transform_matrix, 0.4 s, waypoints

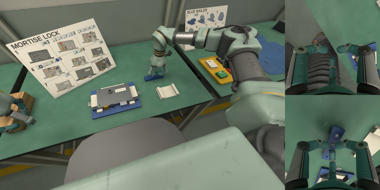R 558 -256 32, 1 -1 -100, -99 17 -1, 15, tips 0 -15 133, 13 8 132, -14 8 133. L 347 328 170, 0 0 -100, 100 4 0, 25, tips 0 21 132, 18 -10 133, -18 -10 133. Base. Camera 94 -20 537, 54 -17 -82, -29 -96 0
right matrix: -0.172 -0.985 0.006 0.558 -0.985 0.172 -0.007 -0.256 0.006 -0.007 -1.000 0.032; gripper: 0.015; thumb: 0.000 -0.015 0.133; index: 0.013 0.008 0.132; middle: -0.014 0.008 0.133
left matrix: -0.038 0.999 -0.002 0.347 0.999 0.038 -0.003 0.328 -0.003 -0.002 -1.000 0.170; gripper: 0.025; thumb: 0.000 0.021 0.132; index: 0.018 -0.010 0.133; middle: -0.018 -0.010 0.133
base: 0.000 0.000 0.000

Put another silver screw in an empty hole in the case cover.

right matrix: -0.176 -0.984 0.005 0.557 -0.984 0.176 -0.003 -0.255 0.002 -0.005 -1.000 0.016; gripper: 0.016
left matrix: -0.038 0.999 -0.002 0.347 0.999 0.038 -0.002 0.328 -0.002 -0.002 -1.000 0.170; middle: -0.017 -0.009 0.133
